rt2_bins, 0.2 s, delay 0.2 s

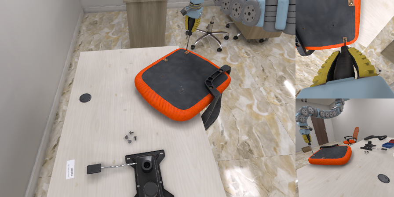R 793 -66 248, 0 0 -100, 90 43 0, 18. Base. Camera -20 592 854, 57 -25 -78, -43 -90 -2

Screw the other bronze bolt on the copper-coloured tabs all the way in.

0 129 128 128 128 128 215 243 128 128 128
